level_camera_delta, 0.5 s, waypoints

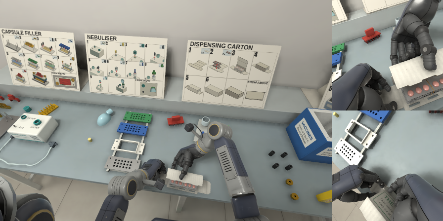R 46 646 232, -47 47 -75, -31 70 64, 49, tips 15 3 124, 16 91 125, 6 43 74, -10 40 66, -21 39 59. L -11 695 229, 40 91 -8, -19 0 -98, 12, tips 15 -28 124, 16 -65 125, 6 -44 74, -10 -40 66, -21 -39 60. Base. Camera 1512, 0 76 65, 100 0 0

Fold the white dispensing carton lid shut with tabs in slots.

R502510489546493503497t499502500i499497500m500500501r500500500l500500500 L503512498500500500499t495498500i500500501m500500500r500500500l501500499 B500500500
